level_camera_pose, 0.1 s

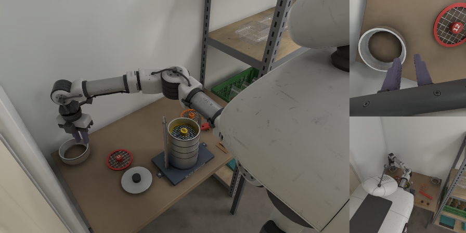R -364 698 627, 1 100 -1, 97 -1 -23, 24. Base. Camera 809, -1 68 73, 100 2 0
R409675407501600499597499477024 B500500500

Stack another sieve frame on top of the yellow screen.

R409674406 B516500499
